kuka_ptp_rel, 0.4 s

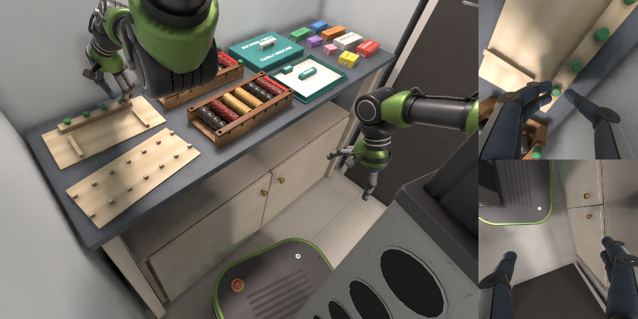R joints -5 -31 92 0 -89 0, 176 -211 725, 21 2 -98, 97 10 21, 126, tips 0 -75 146, 12 74 147, -12 74 147. L joints 6 18 64 -31 -54 -128, 613 325 845, 0 0 -100, 70 72 0, 18, tips 0 18 146, 12 -17 146, -12 -17 147. Torso joints 756. Base. Camera -121 314 1350, 57 -31 -76, -43 -90 5

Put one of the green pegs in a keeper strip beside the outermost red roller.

L: PTP_REL {A1 0.01, A2 0.23, A3 -0.72, A4 -0.19, A5 0.43, A6 0.31}
L: GRIP(16.7)
L: SET_thumb({thumb_x 0.0, thumb_y -2.6, thumb_z 0.0})
L: SET_index({index_x 0.0, index_y 2.2, index_z 0.0})
L: SET_middle({middle_x 0.0, middle_y 2.1, middle_z 0.1})
